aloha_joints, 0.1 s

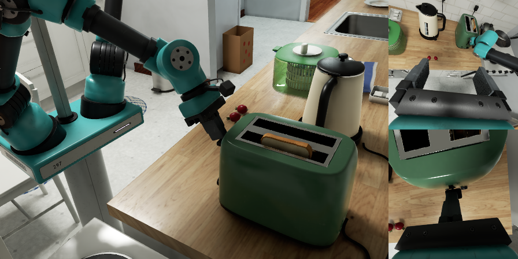R joints -25 40 96 -54 32 57, 732 -14 149, 52 6 -85, 12 -99 0, 0. L joints -40 -22 133 -64 42 -110, 387 205 436, 84 -11 -53, -4 -99 13, 94. Camera 1140 -538 596, -57 62 -55, 76 65 -6
[-0.701, -0.382, 2.313, -1.113, 0.739, -1.913, 1.00, -0.443, 0.700, 1.669, -0.946, 0.566, 0.992, 0.00]

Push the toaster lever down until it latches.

[-0.701, -0.382, 2.313, -1.113, 0.738, -1.913, 1.00, -0.421, 0.723, 1.710, -1.037, 0.518, 1.081, 0.00]
